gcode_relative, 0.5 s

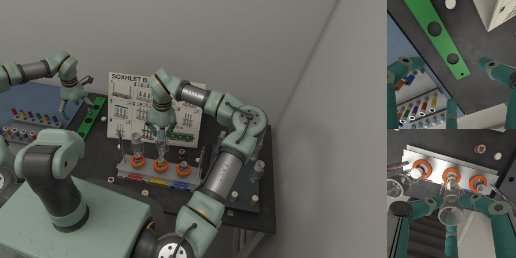R 457 -11 253, 0 0 -100, -9 -100 0, 28, tips 0 -22 146, 20 10 146, -19 10 146. L 526 402 148, 0 0 -100, 19 -98 0, 87, tips 0 52 146, 45 -26 146, -45 -26 146. Base. Camera -136 -253 1008, 66 14 -74, 32 -94 10

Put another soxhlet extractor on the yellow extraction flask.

T1 G91 G1 X-1.0 Y0.7 Z-29.3 A0.0 B0.0 C0.0 S13.1
T2 G91 G1 X0.0 Y0.0 Z0.0 A0.0 B0.0 C0.0 S88.0
